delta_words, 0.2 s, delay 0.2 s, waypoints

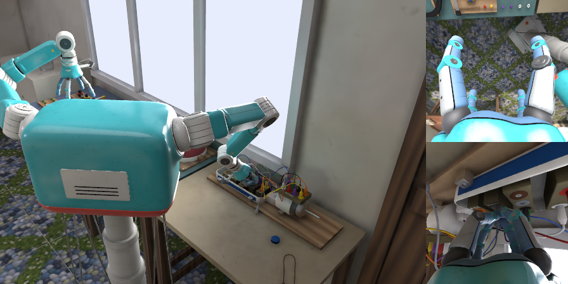R 196 968 1308, 61 77 16, 34 -44 83, 2, tips 0 -1 120, 6 0 122, 0 14 120, -13 0 120. L -557 571 1367, 0 100 1, 100 0 -5, 126, tips 0 73 123, 73 0 123, 0 -73 123, -73 0 123. Base. Camera 1046, 1 50 87, 100 -2 0

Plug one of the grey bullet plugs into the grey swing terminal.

R left 1 down 16 tipleft 1 close 2t500525476i461500455m500464466r536500466 L right 0 tipaway 0
